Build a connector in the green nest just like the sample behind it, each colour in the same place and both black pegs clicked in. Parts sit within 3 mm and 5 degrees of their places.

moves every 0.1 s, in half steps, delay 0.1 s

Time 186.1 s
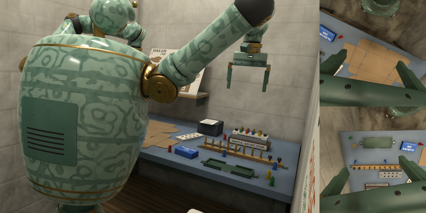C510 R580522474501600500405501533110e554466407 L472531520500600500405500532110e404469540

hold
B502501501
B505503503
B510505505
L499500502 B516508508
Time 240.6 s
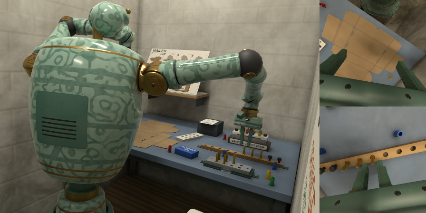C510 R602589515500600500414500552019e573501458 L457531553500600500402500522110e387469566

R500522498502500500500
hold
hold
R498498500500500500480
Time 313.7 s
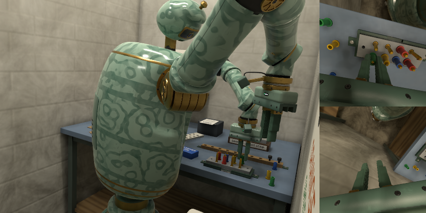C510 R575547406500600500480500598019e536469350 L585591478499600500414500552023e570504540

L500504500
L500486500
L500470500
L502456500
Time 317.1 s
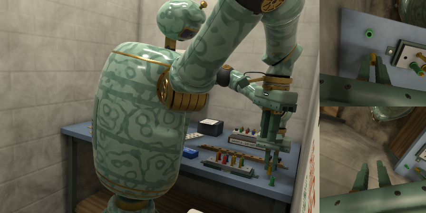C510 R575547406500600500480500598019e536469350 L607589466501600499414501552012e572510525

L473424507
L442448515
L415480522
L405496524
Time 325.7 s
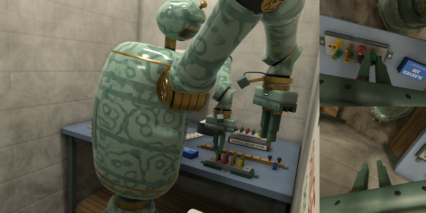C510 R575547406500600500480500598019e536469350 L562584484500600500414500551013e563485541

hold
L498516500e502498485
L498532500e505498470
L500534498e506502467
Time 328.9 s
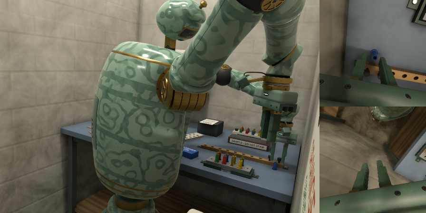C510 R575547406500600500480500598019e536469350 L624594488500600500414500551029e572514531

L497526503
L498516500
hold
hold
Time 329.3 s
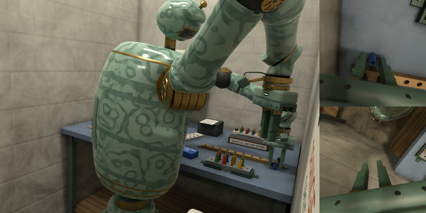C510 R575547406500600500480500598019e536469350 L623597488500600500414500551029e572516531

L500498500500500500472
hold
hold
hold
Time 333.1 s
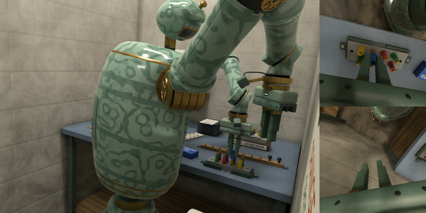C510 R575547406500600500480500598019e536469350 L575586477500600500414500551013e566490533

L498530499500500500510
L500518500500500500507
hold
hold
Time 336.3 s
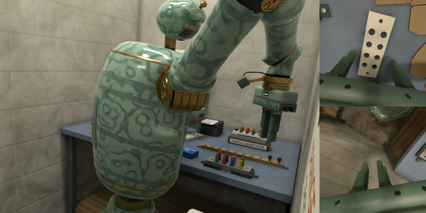C510 R575547406500600500480500598019e536469350 L549591574500600499434500575076e485521604

hold
L495518497
L492538494
L494544493
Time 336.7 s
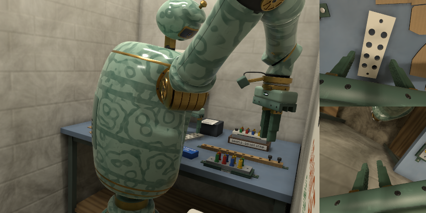C510 R575547406500600500480500598019e536469350 L549594574500600500434500575076e486521604

L497538497
L498522500
hold
hold
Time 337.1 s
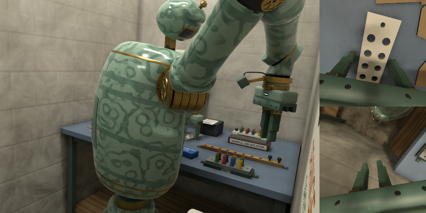C510 R575547406500600500480500598019e536469350 L548600573500600500434500575076e488521604

L500498500500500500464
hold
hold
hold
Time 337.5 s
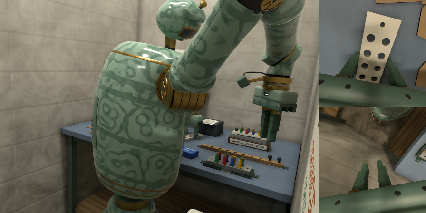C510 R575547406500600500480500598019e536469350 L548600573500600500434500575056e488521604

L498496499
L500484498
L500466500500502500500
L500446500500510500500
L501432498500520500500
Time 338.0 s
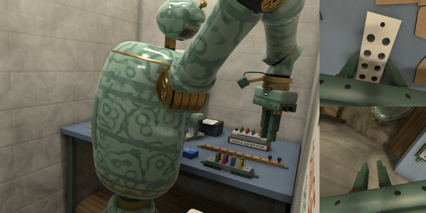C510 R575547406500600500480500598019e536469350 L548595573500600500436500576056e485521604

L512424489500528500500
L525424477500532502500
L549450456500536502500
L570480434498538500500
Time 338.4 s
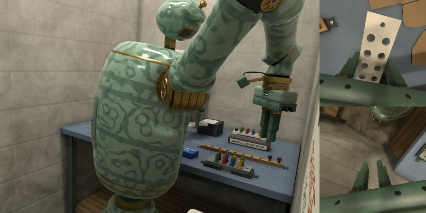C510 R574547406500600500480500598019e536469350 L552580570500600500454500589056e492517604

L574496419498538500500
L568498412500536498500
L561498408500536498500
L556500405498538499500
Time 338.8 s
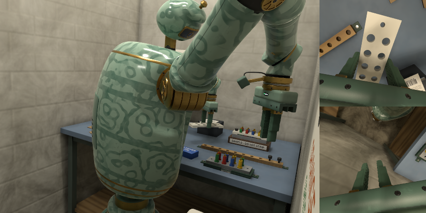C510 R575547406500600499480501598019e536469350 L567579553499600501480499598056e519510600

L551500400498538499500
L544498398498538499500
L535498394498538499500
L528500392498538499500
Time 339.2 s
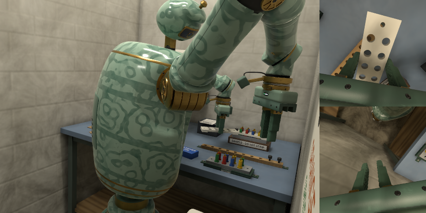C510 R575547406500600499480501598019e536469350 L577579531499600500510500600056e541508587

L520500392498538499500
L515498391498536499500
L507498391498536499500
L498502397500534500500
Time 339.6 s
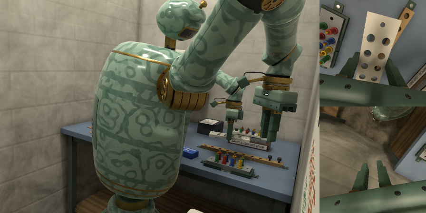C510 R575547406500600499480501598019e536469350 L582579505500600500540500592056e557508570

L497516424500524500500
L497526455498514499500
L497520482
hold
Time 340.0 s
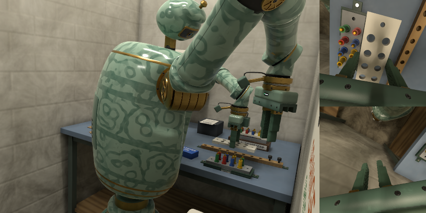C510 R575547406500600500480500598019e536469350 L581582494500600500551500586056e563511561

L498500500500500500500
hold
hold
hold
hold
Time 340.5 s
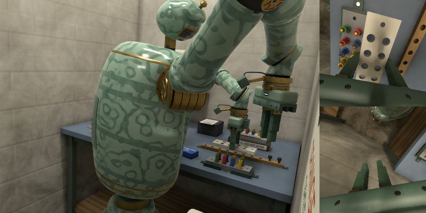C510 R575547406500600500480500598019e536469350 L581583494500600500551500586056e563511561

L500500500
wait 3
L486500477
L471500452
L466502441501502498500
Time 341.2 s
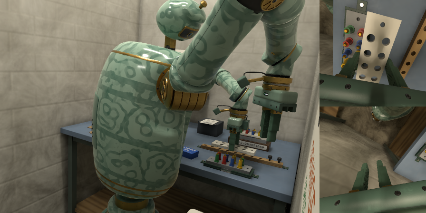C510 R575547406500600500480500598019e536469350 L577583487500600500551500586056e565511557

L469506442
L480514464
L493520487e506522490
L498516500
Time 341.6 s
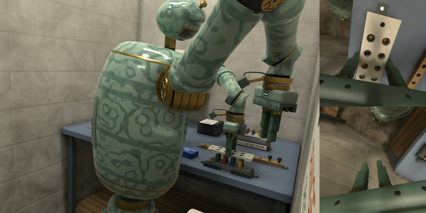C510 R575547406500600500480500598019e536469350 L574586481500600501552499586056e568513549

hold
hold
hold
hold
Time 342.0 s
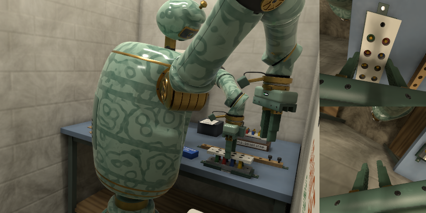C510 R575547406500600500480500598019e536469350 L574587481500600501552499586056e568513550

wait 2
L500502498
hold
L498502500
L498502500
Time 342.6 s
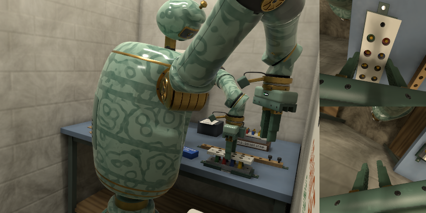C510 R575547406500600500480500598019e536469350 L574588481501600501552499586056e569514549

L498502500
L498504500
L500508500
L500498500
hold
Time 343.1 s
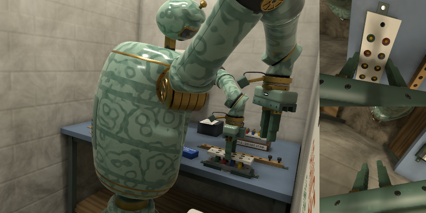C510 R574547406500600500480500598019e536469350 L574588481501600501552499586056e569514549

hold
hold
hold
hold
hold
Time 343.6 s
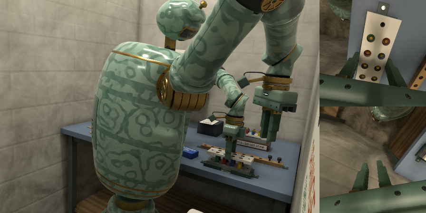C510 R575547406500600500480500598019e536469350 L574588481500600501552499586056e569514549

L498500500
L499500502500498500500
hold
hold
hold
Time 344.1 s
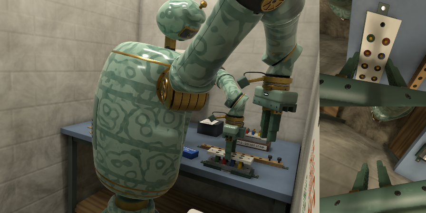C510 R575547406500600500480500598019e536469350 L574588481501600501551499586056e568514550

L498502500
hold
L498504500500500500500
L500508500
L500498500500500500500
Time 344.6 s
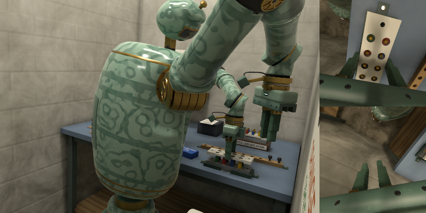C510 R574547406500600500480500598019e536469350 L574588481502600501551498586056e569514550

L498498500
hold
hold
hold
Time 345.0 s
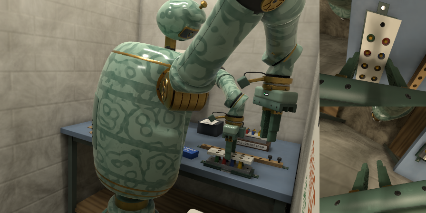C510 R575547406500600500480500598019e536469350 L574588481501600501551499586056e568514550

hold
hold
hold
hold
L500500498
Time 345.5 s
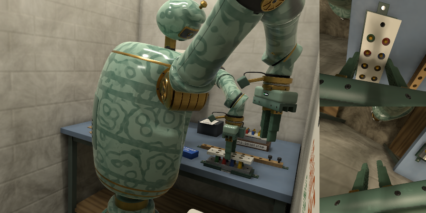C510 R575547406500600500480500598019e536469350 L574588481501600501551499586056e568514550

hold
hold
hold
L500502500
L500504500
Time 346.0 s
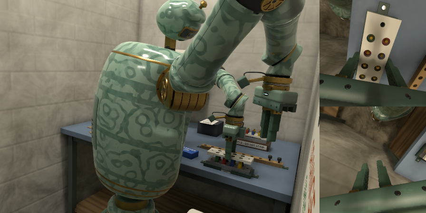C510 R575547406500600500480500598019e536469350 L574588481501600500551499586056e569514549

L498508500
L500498500
hold
L500498500
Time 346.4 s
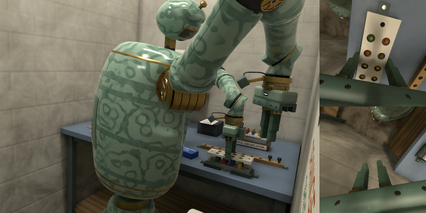C510 R575547406500600500480500598019e536469350 L574588481501600501551499586056e569514549

hold
hold
hold
hold
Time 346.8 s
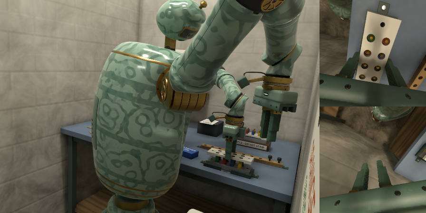C510 R575547406500600500480500598019e536469350 L574588481501600501551499586056e569514549

L498500500500500502500
L499500502
L499500502500500502500
hold
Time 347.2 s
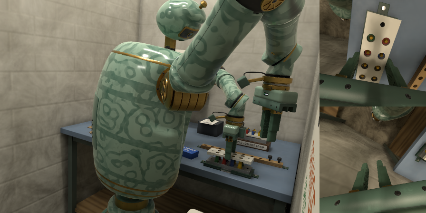C510 R575547406500600500480500598019e536469350 L574588481500600501551499586056e569514549

hold
L498502500
hold
L500504500
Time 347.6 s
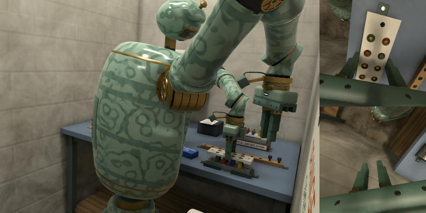C510 R575547406500600500480500598019e536469350 L574588481500600501551499586056e569514549

L500508500
L498498500
hold
L500500500
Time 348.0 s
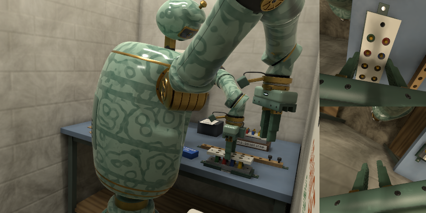C510 R575547406500600500480500598019e536469350 L574588481500600501551499586056e569513549

hold
hold
hold
L500496500
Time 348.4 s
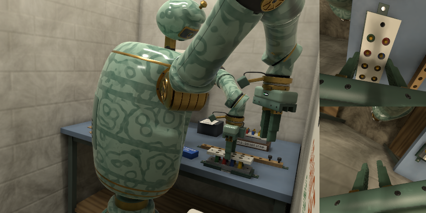C510 R575547406500600500480500598019e536469350 L574588481500600501551499586056e569514549

L500494500
hold
hold
hold
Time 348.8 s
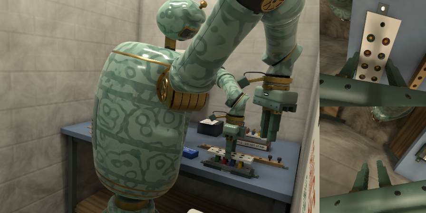C510 R575547406500600500480500598019e536469350 L574587481500600501551499586056e569513549

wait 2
L498500500
hold
L498502500
L500502500
L500502500
L500502500
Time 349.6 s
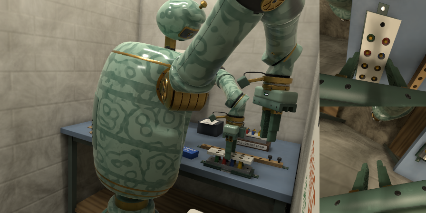C510 R575547406500600500480500598019e536469350 L574588481500600501551499586056e569514549

L498504500
L498506500
L500498500500500500500
L500498500502500501500
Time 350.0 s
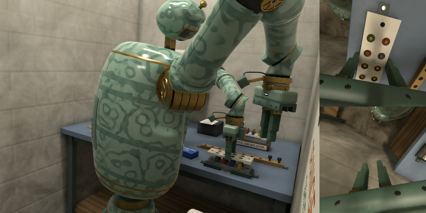C510 R575547406500600500480500598019e536469350 L574588481500600500551500586056e568514550

hold
hold
L498498500
hold
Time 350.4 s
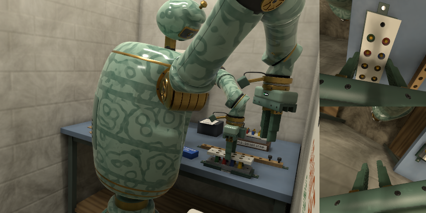C510 R575547406500600500480500598019e536469350 L574588481500600501551499586056e569514549

hold
hold
L499500502
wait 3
L498500500
hold
L500502500
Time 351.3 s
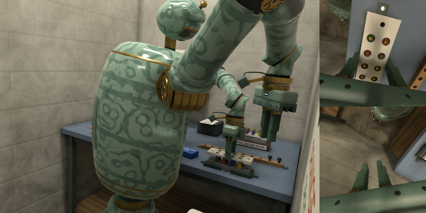C510 R575547406500600500480500598019e536469350 L574588482500600501551499586056e569514549

L500504500
L498508500
hold
hold
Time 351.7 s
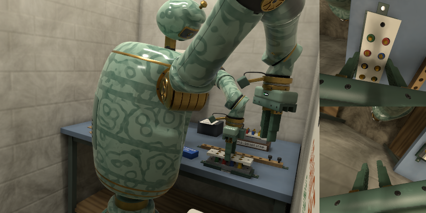C510 R575547406500600500480500598019e536469350 L574590482500600501551499586056e569515549

L500498498
hold
hold
hold
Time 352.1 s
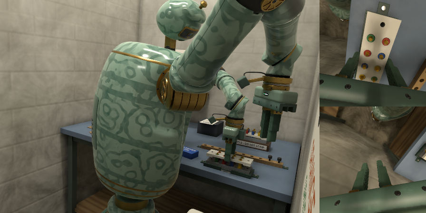C510 R575547406500600500480500598019e536469350 L574590481500600501551499586056e569515549

L498508500
L498518500
L500520500
L500518500
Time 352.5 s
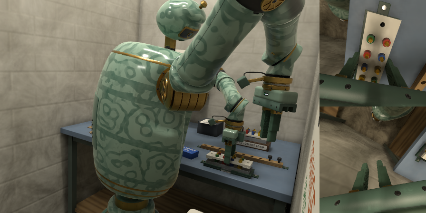C510 R575547406500600500480500598019e536469350 L574593481500600501551499586056e569517549

L500510500
L500502500
hold
hold
L498502500500500500514
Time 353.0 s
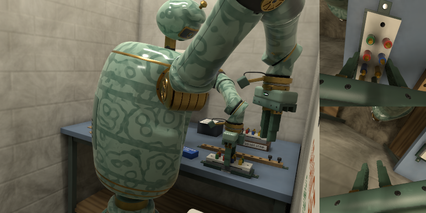C510 R575547406500600500480500598019e536469350 L574594481500600501551499586056e569518549

hold
hold
L500498500
L500490500
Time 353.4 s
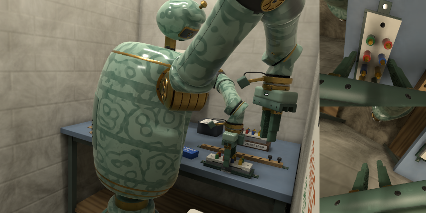C510 R575547406500600500480500598019e536469350 L574594481499600501551499586070e569518549

L500478500
L502464501500498500500
L509450502500496500500
L531456507500496500500
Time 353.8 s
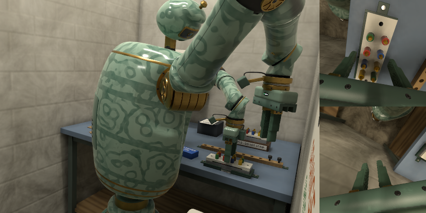C510 R575547406500600500480500598019e536469350 L575587482500600501550499587070e568512549

L562478517500494500500
L587494523498492500460
L595498525498492500460
L595500525500494500464
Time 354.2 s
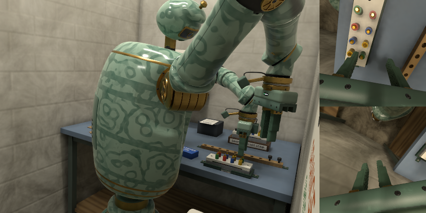C510 R575547406500600500480500598019e536469350 L592584486499600500545500589031e568513551

L597500525502494500500
L597500525500492498500
L597500525500492498500
L595502525500492498500
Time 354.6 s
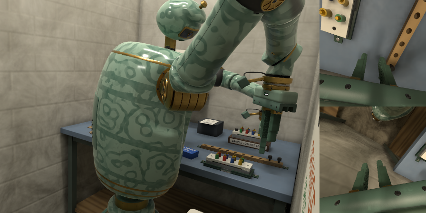C510 R575547406500600500480500598019e536469350 L614584491499600500540500592026e570517546

L597502525500492498500
L580508521
L549522512501498498500
L522526505501498498500
